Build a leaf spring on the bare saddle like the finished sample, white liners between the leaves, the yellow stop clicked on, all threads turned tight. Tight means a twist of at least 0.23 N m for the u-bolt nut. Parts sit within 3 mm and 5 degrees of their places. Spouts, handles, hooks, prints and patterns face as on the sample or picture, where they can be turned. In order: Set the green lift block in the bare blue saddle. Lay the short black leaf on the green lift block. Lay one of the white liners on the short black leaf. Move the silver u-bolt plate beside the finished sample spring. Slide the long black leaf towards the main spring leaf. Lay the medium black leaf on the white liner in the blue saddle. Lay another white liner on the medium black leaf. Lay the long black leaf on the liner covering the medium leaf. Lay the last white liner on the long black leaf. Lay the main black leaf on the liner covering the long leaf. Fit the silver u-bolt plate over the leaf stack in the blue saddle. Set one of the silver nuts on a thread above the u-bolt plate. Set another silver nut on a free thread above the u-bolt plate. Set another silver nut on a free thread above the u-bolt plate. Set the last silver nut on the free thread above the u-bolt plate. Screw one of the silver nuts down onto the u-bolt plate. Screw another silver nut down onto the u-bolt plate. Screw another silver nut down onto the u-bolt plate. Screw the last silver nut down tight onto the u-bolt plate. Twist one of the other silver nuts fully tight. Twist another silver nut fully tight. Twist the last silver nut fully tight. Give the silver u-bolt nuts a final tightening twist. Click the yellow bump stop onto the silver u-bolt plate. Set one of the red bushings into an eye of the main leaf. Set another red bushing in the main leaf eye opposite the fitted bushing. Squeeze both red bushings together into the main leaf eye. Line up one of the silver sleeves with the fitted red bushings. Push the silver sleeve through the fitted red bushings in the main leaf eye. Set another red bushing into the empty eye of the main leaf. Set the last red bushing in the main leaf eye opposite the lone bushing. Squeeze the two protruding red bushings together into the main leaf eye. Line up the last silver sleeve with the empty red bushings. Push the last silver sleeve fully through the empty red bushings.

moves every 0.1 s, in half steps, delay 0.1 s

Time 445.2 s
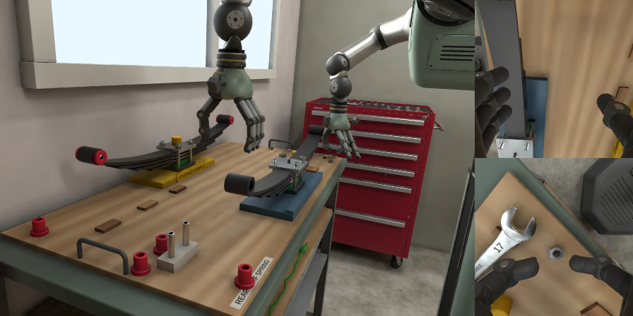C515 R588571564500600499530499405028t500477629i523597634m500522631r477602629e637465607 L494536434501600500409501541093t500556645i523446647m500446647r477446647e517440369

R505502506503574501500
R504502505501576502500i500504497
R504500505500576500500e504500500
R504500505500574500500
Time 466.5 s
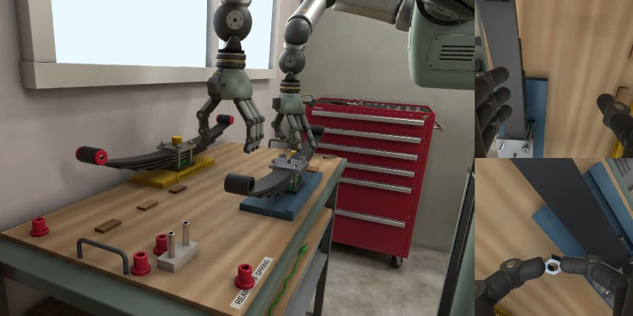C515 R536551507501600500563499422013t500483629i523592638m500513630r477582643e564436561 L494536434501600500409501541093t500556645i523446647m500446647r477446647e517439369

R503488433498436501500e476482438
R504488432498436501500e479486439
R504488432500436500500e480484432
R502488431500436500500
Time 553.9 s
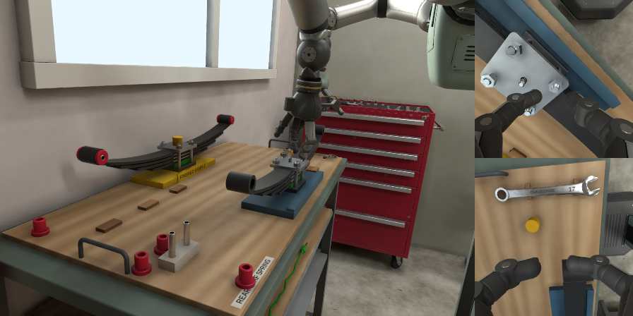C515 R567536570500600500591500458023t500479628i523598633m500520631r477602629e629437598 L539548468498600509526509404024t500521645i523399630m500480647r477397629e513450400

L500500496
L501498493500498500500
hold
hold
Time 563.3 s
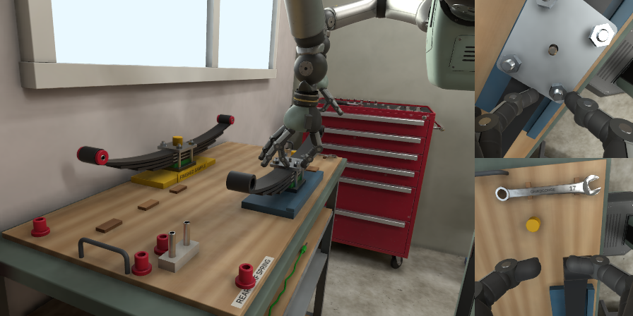C515 R567536570500600500591500458023t500479628i523598633m500520631r477602629e629437598 L538555468498600509597500524027t500521645i523413640m500476648r477414641e514441408

L501498502506402493500
L495498504506400493500m500499500
L489496510506398493500t500496499
L482496513505394496500e497510495
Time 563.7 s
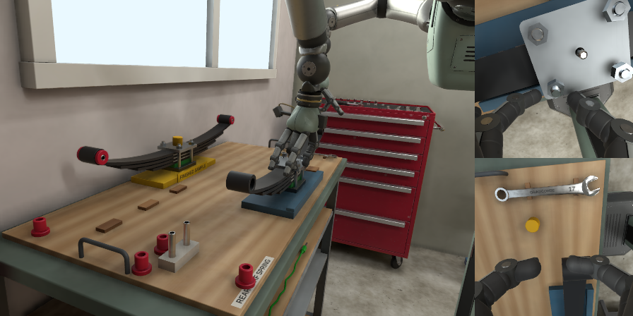C515 R567536570500600500591500458023t500479628i523598633m500520631r477602629e629437598 L541555466499600508557494582027t500523645i523413640m500479647r477414641e513444406

L474496516505394497500t500495499e498506496
L465496516505392497500e500508496
L458496513504390500500t500497499
L481502502503394492500t500501500i500496497m500501500r500495497
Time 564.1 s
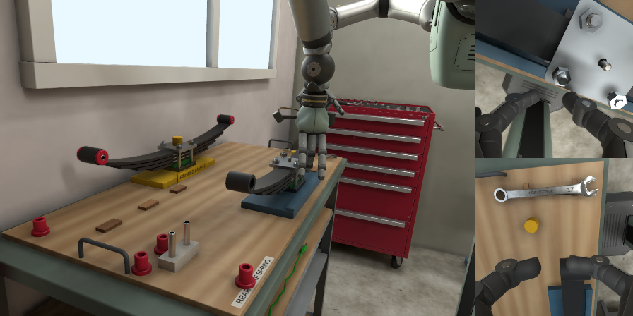C515 R568536570500600500591500458023t500479628i523598633m500520631r477602629e628437598 L540555469498600509486491599023t500518644i523413640m500478648r477414641e513446405

L498500496503398492500t500501501i500484489m500503499r500484488
L506498495504398494500t500499500i500487491m500509497r500486490e498514496
L510498498504402494500t500498500i500497498m500511497r500496497e498512496
L506500499503412492500i500505504r500506504e499514494
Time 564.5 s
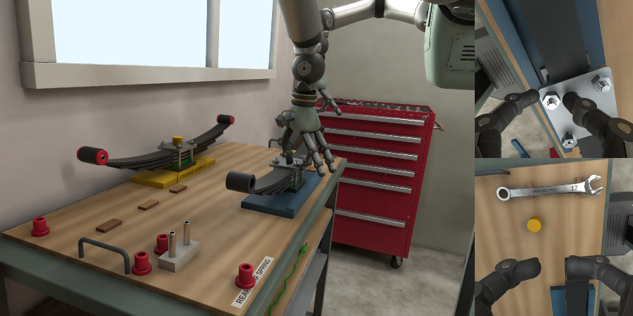C515 R566536570500600500591500458023t500479628i523598633m500520631r477602629e629437598 L538555468497600509420493560020t500518644i523401632m500481646r477401632e512449404

L500500500503428492500t500497499i500506505r500506505
L499500498501460497500i500507505r500506504
L500500496500488500500i500505503m500503499r500506504
L501500497
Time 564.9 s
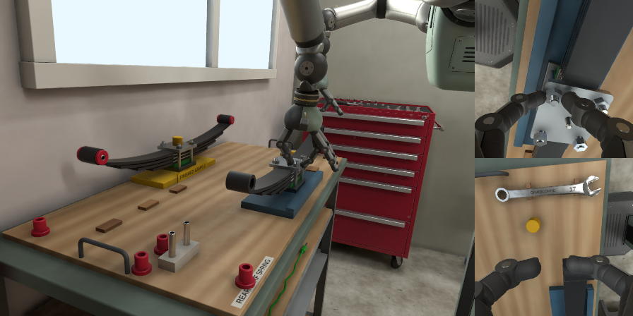C515 R567536570500600500591500458023t500479628i523598633m500520631r477602629e629437598 L539555469497600509402496521015t500517644i523408638m500484645r477408637e512451403

Lt500498500i500503502r500504502
L501500497500508500500i500503502
L501500497499534503500r500502501
L502500499498562505500m500504499e500490509
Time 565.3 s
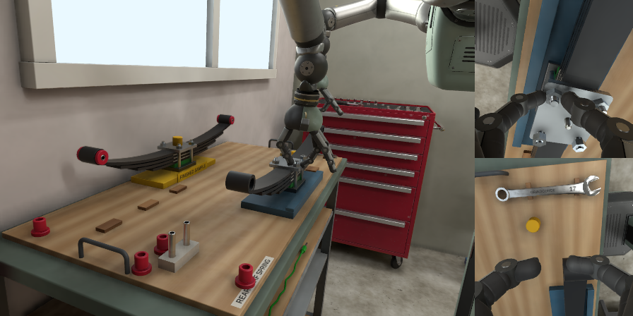C515 R567536570500600500591500458023t500479628i523598633m500520631r477602629e629437598 L539555469498600509403496523015t500516644i523412640m500484645r477413640e512451403

L502500499499582507500
L502500499497592508500t500497499
L502500499497594508500e502486508
L502500499497594508500t500497499
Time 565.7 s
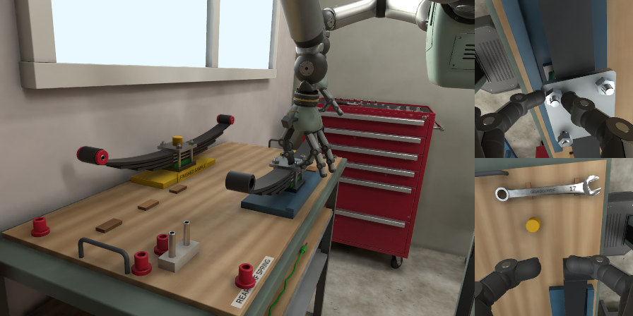C515 R567536570500600500591500458023t500479628i523598633m500520631r477602629e629437598 L539555469498600509438492578017t500517644i523413641m500483646r477414640e512448404

L499500498498594510500m500507498
L499502498498594510500
L501502497497594508500e501486506
L501500497497594508500t500498500m500504499
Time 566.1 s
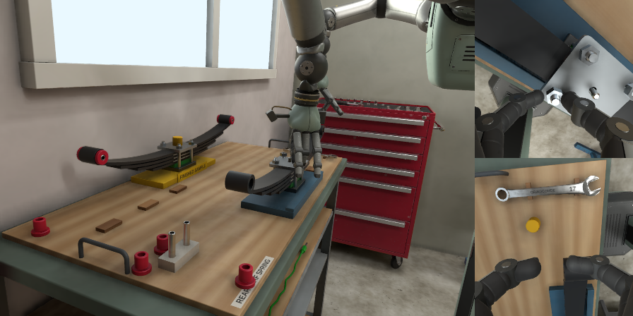C515 R567536570500600500591500458023t500479628i523598633m500520631r477602629e629437598 L538555469497600509504491600017t500517644i523413641m500483646r477414640e513445406

L503500497497594508500t500499500m500501500
L503500497497592508500t500501500m500498500
L503500497497586508500m500497500e502486508
L502502495499570507500t500502500m500498500
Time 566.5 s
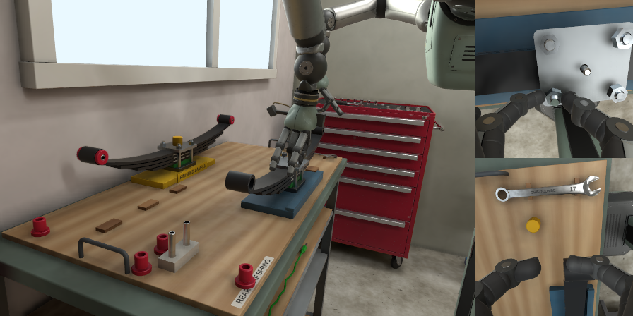C515 R567536570500600500591500458023t500479628i523598633m500520631r477602629e629437598 L538555469497600509568495573018t500517644i523413641m500482646r477414640e513442407

L502502495499540503500m500499500
hold
hold
L499500498500494500500
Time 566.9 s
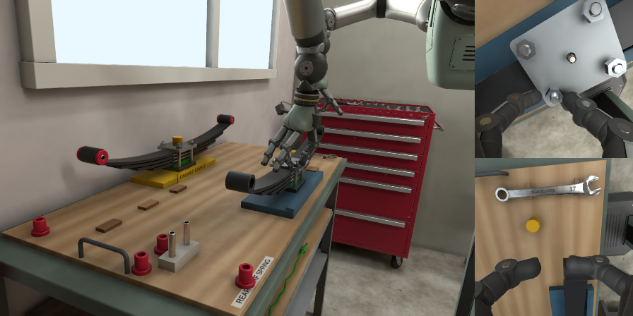C515 R567536570500600500591500458023t500479628i523598633m500520631r477602629e629437598 L539555469498600509584497554021t500519644i523413641m500480646r477414640e513441407

L502492499500466500500
L502482499501434497500
L500478500500414496500t500501500i500498499m500501500r500498499e501492502
L499480498499404494500t500502500i500492494r500491495e502494508
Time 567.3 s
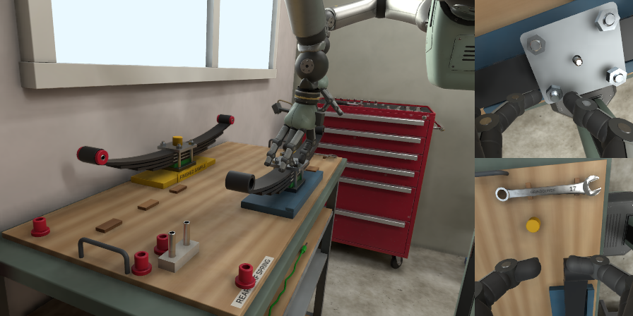C515 R567536570500600500591500458023t500479628i523598633m500520631r477602629e629437598 L539553469497600509568496573022t500519644i523413641m500480646r477414640e513441407

L502484499502398495500i500489492r500489493e500500504
L502488499502398495500i500489492r500489492e500504504
L503492503502398495500i500492494e500508509
L506496508503398497500i500495496m500499500r500493494e499510516
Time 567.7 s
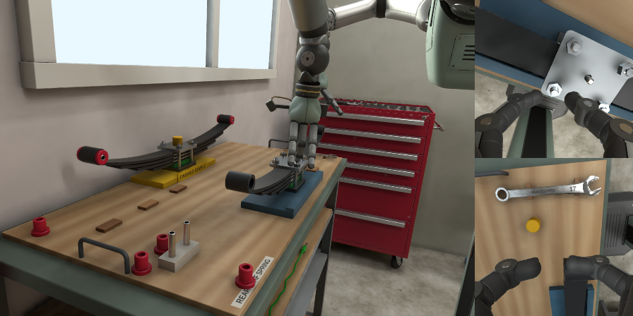C515 R567536570500600500591500458023t500479628i523598633m500520631r477602629e629437598 L539550469496600506490494599023t500521644i523402633m500481646r477403634e513441408

L510498517503398497500r500496496e499510527
L513498523503398497500i500498498r500496497
L515498528502398499500
L517498532502398499500
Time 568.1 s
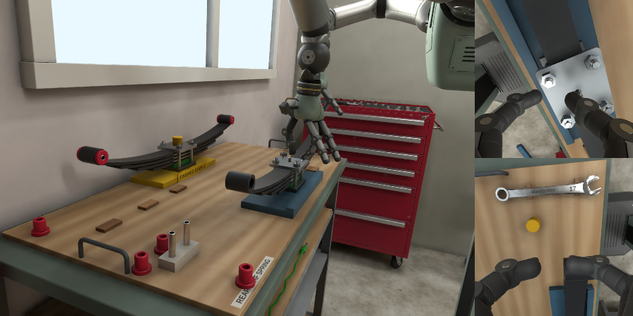C515 R567536570500600500591500458023t500479628i523598633m500520631r477602629e629437598 L541549473495600503423494564024t500521644i523398630m500480646r477398630e513444415

L517498532504398498500
L517498532504398500500e501512541
L515500528504400500500e508494547
L514500525505398502500e512484545
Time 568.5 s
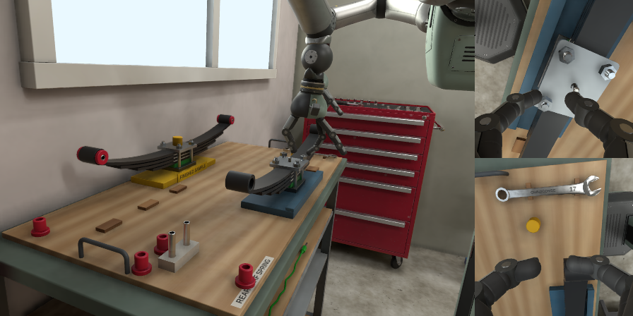C515 R566536570500600500591500458023t500479628i523598633m500520631r477602629e629437598 L544549481494600501401494492024t500521644i523398629m500480646r477398629e514445425

L510498517505398502500e507500530
L507498510505398502500e506498522
L503504503505400502500e507490519
L502510499505398502500m500501500
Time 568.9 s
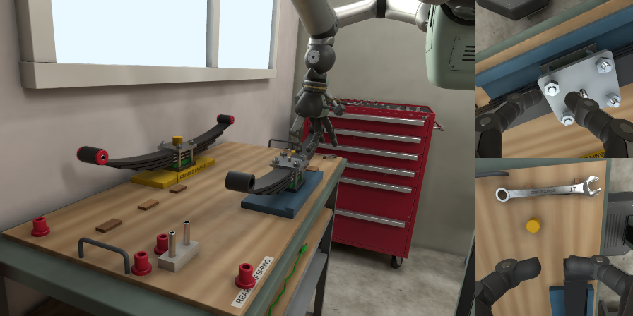C515 R567536570500600500591500458023t500479628i523598633m500520631r477602629e629437598 L546549485493600499435494424024t500521644i523398629m500480646r477397629e516444431

L501512497506398504500t500496500m500505500
L501516497506400504500e501510511
L501518497506408504500m500505500e506496517
L501518497504422505500t500496501m500505500e505506515
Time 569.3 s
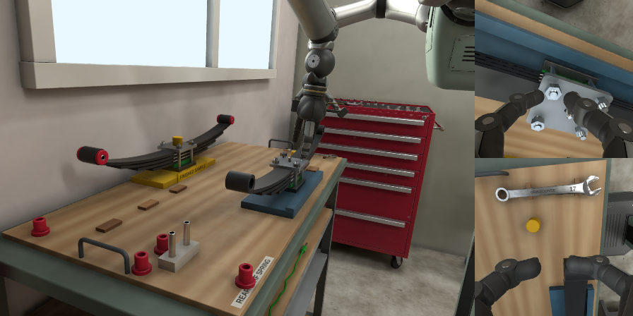C515 R566536570500600500591500458023t500479628i523598633m500520631r477602629e629437598 L546553485492600497506497400017t500518644i523398629m500484646r477397629e516446434

L501510497503454503500
L501502497t500499500i500501501m500503499r500501501
Lt500497498i500504504m500505498r500506505
Li500506505
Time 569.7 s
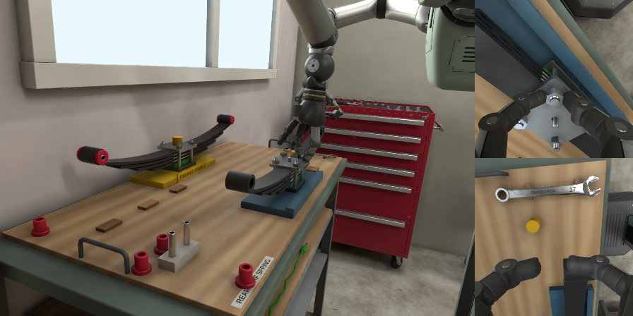C515 R567536570500600500591500458023t500479628i523598633m500520631r477602629e629437598 L546555485492600496534499406014t500517645i523398629m500486647r477398630e517447435

L501502497500506500500t500494498i500506505m500507498r500506505
L501500497497534499500i500506505r500506505
L500500496495568498500t500495499i500506505r500506505
L500500496492592497500
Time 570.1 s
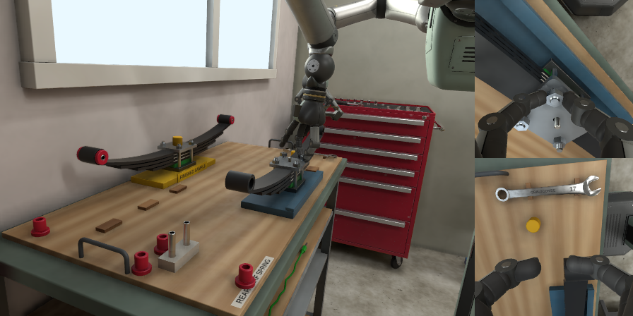C515 R567536570500600500591500458023t500479628i523598633m500520631r477602629e629437598 L546555485492600496516498401013t500517645i523404635m500486646r477405636e517446435

L501500497489602496500i500501501r500501500e505482511
L501502497489606496500
L500502496489606496500e508478512
L500502496489606496500
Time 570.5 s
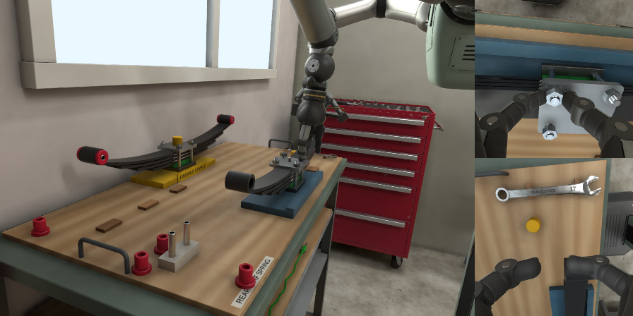C515 R567536570500600500591500458023t500479628i523598633m500520631r477602629e628437598 L546555485492600496444492418013t500517645i523407637m500487646r477410640e518442437

L500500496489606496500e510478513
L500500496489606496500
L498502496489606496500
L498502496489608496500e511478515
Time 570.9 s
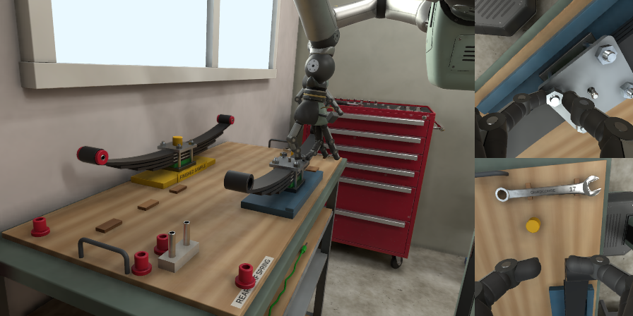C515 R567536570500600500591500458023t500479628i523598633m500520631r477602629e629437598 L546555485492600496402491484013t500517645i523407637m500486646r477412640e520437439

L498500496489606496500
L498502496489604496500
L499502498489606496500e514478516
L499500498491606495500
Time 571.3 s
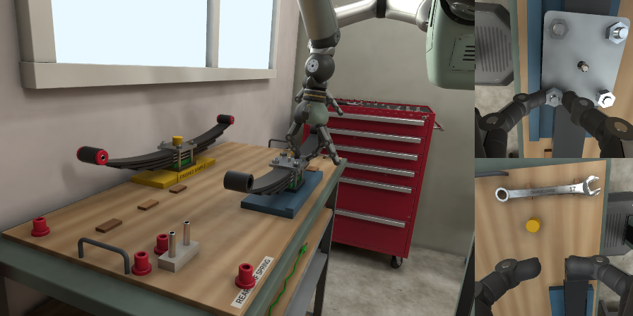C515 R567536570500600500591500458023t500479628i523598633m500520631r477602629e629437598 L546555485492600495420496560013t500517645i523407637m500486646r477412640e523432442

L499500498491604495500
L499502498492606497500e517478518
L499502498490606498500
L501502497489606496500e503500505
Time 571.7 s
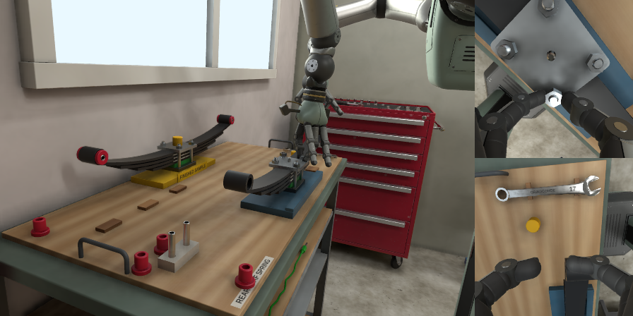C515 R567536570500600500591500458023t500479628i523598633m500520631r477602629e629437598 L546555485491600496488503599013t500516645i523407637m500485647r477412640e527427446

L501502497489604496500
L499500498491604495500e504498505
L499500498491604495500e497506497
L499500498491604495500
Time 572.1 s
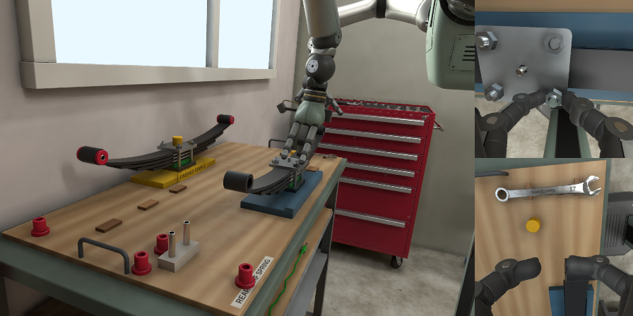C515 R567536570500600500591500458023t500479628i523598633m500520631r477602629e629437598 L546555484491600496563509577013t500516645i523407637m500485647r477412640e526427445

L499500498489606496500t500497499m500505498r500496497e494508496
L501500497489606496500t500499499m500502499r500498499
L501502497491604495500t500499500m500500499r500499500
L501500497492596497500t500501500m500499500
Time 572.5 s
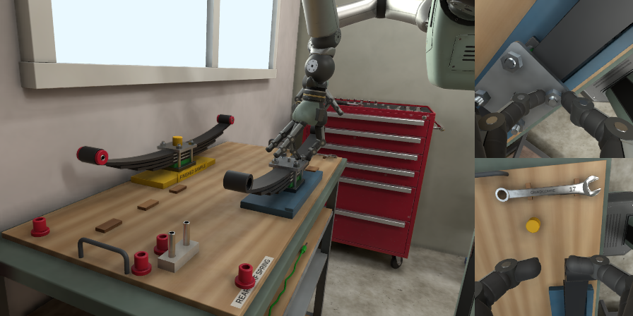C515 R567536570500600500591500458023t500479628i523598633m500520631r477602629e629437598 L546555485492600496599509507014t500516644i523407637m500484647r477411640e527426446

L501500497493580499500
L501500497495548498500t500501500m500499500
Lt500503500m500497500
L501500497500502500500t500504500m500496500r500499499
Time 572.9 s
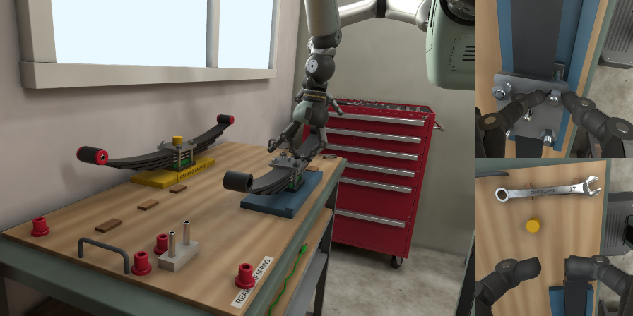C515 R567536570500600500591500458023t500479628i523598633m500520631r477602629e629437598 L546555485491600496592506460018t500518645i523407637m500483647r477413641e529424447

Lt500504499m500495500
L501500497500494500500t500502500
L501500497505464502500m500496501
L501500497508432503500t500499500
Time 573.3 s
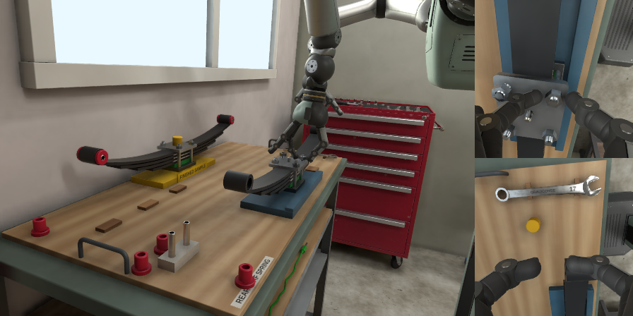C515 R567536570500600500591500458023t500479628i523598633m500520631r477602629e629437598 L546555485491600496593507465025t500522644i523407637m500480646r477416643e528425447

L501500497508410503500t500499500
L501500497509398505500
L501500497511392504500e486522489
L503500497511390504500m500502500r500496498
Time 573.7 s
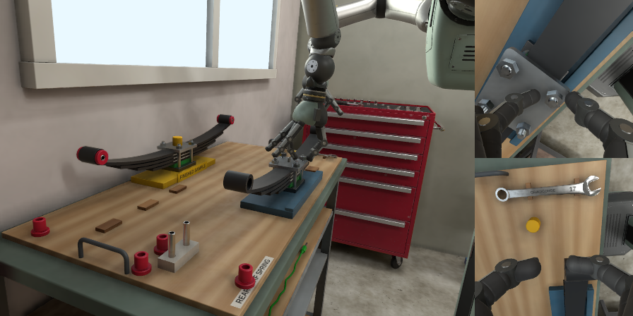C515 R567536570500600500591500458023t500479628i523598633m500520631r477602629e629437598 L546555485491600496594510534026t500521645i523407637m500478647r477415642e525429444

L501498497511392504500
L501500497511394504500r500496498
L498500496510394507500i500498499r500496497
L501500497510392507500e490522493
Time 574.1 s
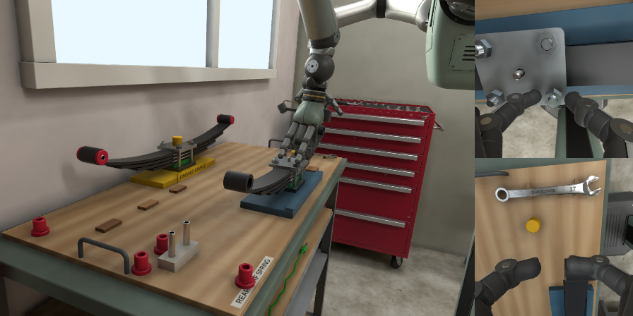C515 R567536570500600500591500458023t500479628i523598633m500520631r477602629e629437598 L546555485492600496538507592024t500521645i523406637m500479647r477411640e521435441

L503500497511392504500
L504502498511392504500
L503502497511394504500e491524491
L500502496511394504500m500499500
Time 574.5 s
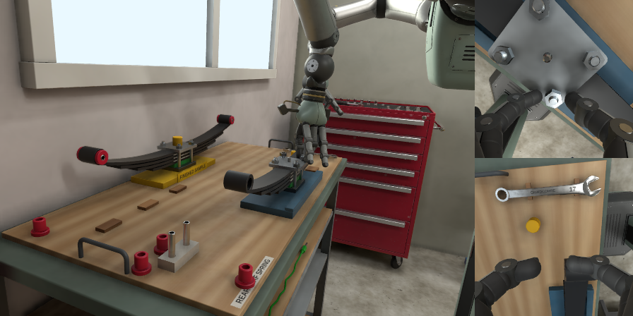C515 R567536570500600500591500458023t500479628i523598633m500520631r477602629e629437598 L546555485491600495458501591023t500521645i523405636m500480647r477413641e519439438

L501502497511392504500
L501502497510392507500
L501502497510392507500e493520494
L501500497511394504500
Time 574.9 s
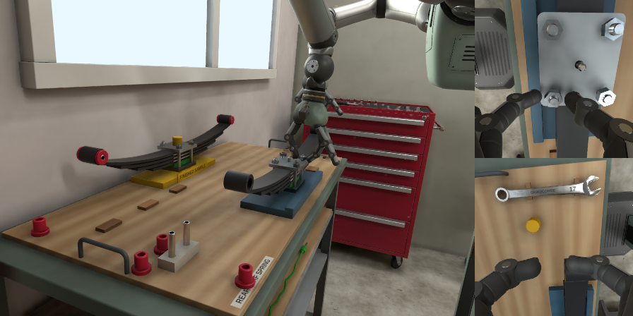C515 R567536570500600500591500458023t500479628i523598633m500520631r477602629e629437598 L546555485491600496405493531024t500520644i523405636m500479647r477413641e517445436

L501500497511392504500t500501500
L501500497509392505500e495520494
L501500497509392505500m500501500e500510500
L499500498511390506500e504492505
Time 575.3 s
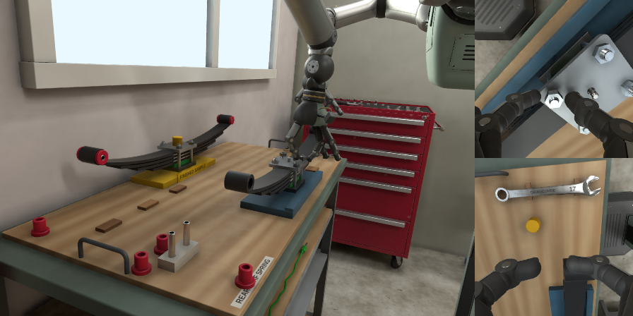C515 R567536570500600500591500458023t500479628i523598633m500520631r477602629e629437598 L546555484492600496413491452025t500521644i523405636m500478647r477413641e516448434

L499500498511392506500m500502500
L501498497511392504500t500499501i500492493m500501500r500485488e498512496
L503500497511392504500t500496501e502496504
L503500497509396505500m500499500e503496505
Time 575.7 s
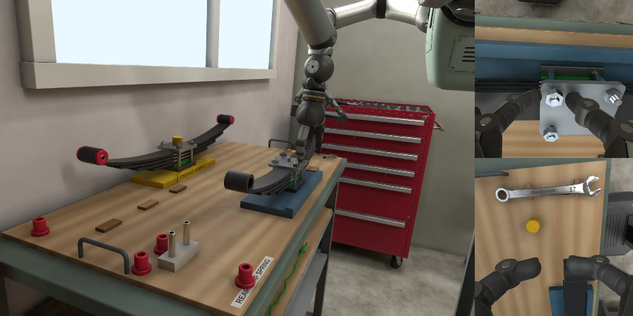C515 R567536570500600500591500458023t500479628i523598633m500520631r477602629e629437598 L545555485492600496478494403024t500521645i523402633m500479647r477408638e516447435

L503502497509404505500t500495500
L503502497508418503500t500495500e494516492
L500502496505450502500t500497499i500502501m500508498r500496496
Lt500497498i500506505m500512497r500499499
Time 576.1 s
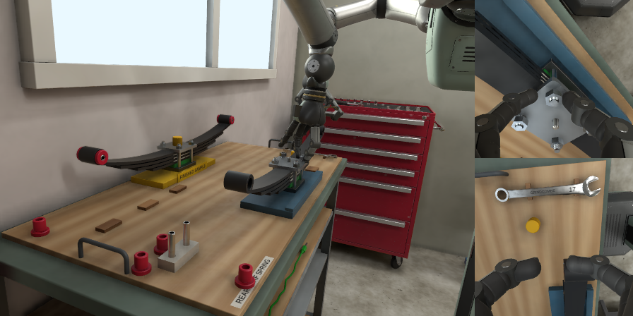C515 R567536570500600500591500458023t500479628i523598633m500520631r477602629e628436598 L546555485492600496542499409025t500517645i523397629m500474648r477402633e516449434

Li500506505r500501501
Li500505504r500502501
L497502493500504500500i500506505r500501501
L497502493497534499500i500507505r500501501
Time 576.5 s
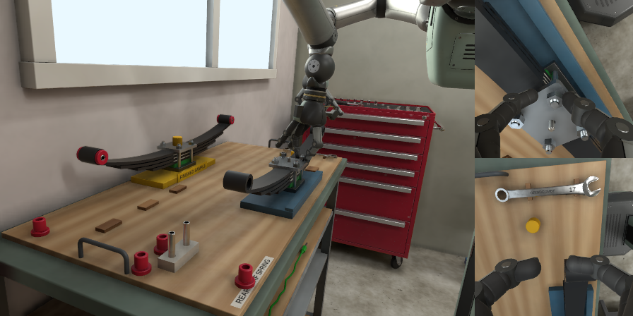C515 R567536570500600500591500458023t500479628i523598633m500520631r477602629e628437598 L546555485492600496544500410025t500518644i523404634m500476647r477405636e516449434

L497502493493568499500i500507504r500504503
L497502495490594498500i500506504r500502501e504480509
L498500496489606496500
L497500497489610496500t500498500i500503502m500505499r500501500
